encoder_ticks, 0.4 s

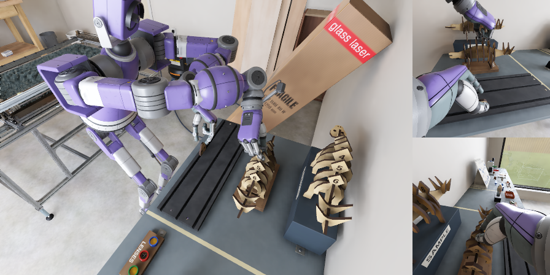R joints 128 -1 -100 55 -119 104 -27, 674 -46 150, 48 0 -88, -3 -100 -2, 0, tips 15 40 124, 16 57 125, 7 44 69, -10 41 61. L joints 113 40 -98 139 30 -74 129, 435 -16 69, 10 -54 -83, -99 -17 0, 15, tips 15 -26 125, 15 -67 125, 6 -44 74, -10 -40 66. Torso joints 392. Base. Camera 759 -493 640, -39 60 -70, 85 52 -2
3505,2040,914,2677,696,3235,1736,0,15,40,124,16,57,125,7,44,69,-10,41,61,3339,2507,934,3625,2395,1205,3517,15,15,-26,125,15,-67,125,6,-44,74,-10,-40,66,392,0,0,2048

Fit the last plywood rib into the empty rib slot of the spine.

3505,2047,911,2699,687,3232,1757,0,14,40,124,16,56,125,6,44,68,-10,41,61,3302,2505,917,3612,2345,1214,3520,6,15,-33,125,15,-62,125,7,-44,74,-10,-40,65,392,0,0,2048
